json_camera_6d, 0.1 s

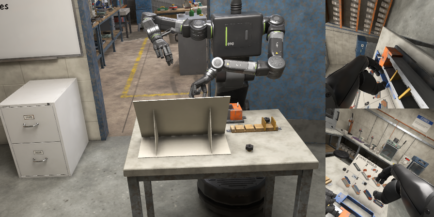R 34 -236 1576, 31 95 0, 9 -3 -100, 27, tips 14 26 125, 23 68 126, 6 67 125, -10 40 66, -21 39 59. L 195 -41 1674, 0 98 -17, 99 -2 -12, 22, tips 15 -28 124, 23 -65 125, 6 -66 126, -10 -40 66, -22 -40 59. Base. Camera 765, -7 -91 -40
{"right": {"position": [0.034, -0.236, 1.576], "rotation": [0.946, -0.308, 0.097, 0.093, -0.030, -0.995], "gripper": 0.027, "thumb": [0.014, 0.026, 0.125], "index": [0.023, 0.068, 0.126], "middle": [0.006, 0.067, 0.125], "ring": [-0.010, 0.040, 0.066], "little": [-0.021, 0.039, 0.059]}, "left": {"position": [0.195, -0.041, 1.674], "rotation": [0.123, 0.173, 0.977, 0.992, -0.021, -0.122], "gripper": 0.022, "thumb": [0.015, -0.028, 0.124], "index": [0.023, -0.065, 0.125], "middle": [0.006, -0.066, 0.126], "ring": [-0.010, -0.040, 0.066], "little": [-0.022, -0.040, 0.059]}, "base": [0.000, 0.000, 0.000]}

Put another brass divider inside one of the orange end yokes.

{"right": {"position": [0.034, -0.236, 1.576], "rotation": [0.946, -0.309, 0.097, 0.093, -0.029, -0.995], "gripper": 0.027, "thumb": [0.015, 0.026, 0.125], "index": [0.023, 0.068, 0.125], "middle": [0.005, 0.067, 0.126], "ring": [-0.010, 0.040, 0.065], "little": [-0.021, 0.039, 0.059]}, "left": {"position": [0.217, -0.037, 1.664], "rotation": [0.120, 0.131, 0.984, 0.993, -0.024, -0.118], "gripper": 0.023, "thumb": [0.015, -0.029, 0.125], "index": [0.023, -0.065, 0.125], "middle": [0.006, -0.066, 0.125], "ring": [-0.010, -0.040, 0.066], "little": [-0.022, -0.040, 0.060]}, "base": [0.000, 0.000, 0.000]}
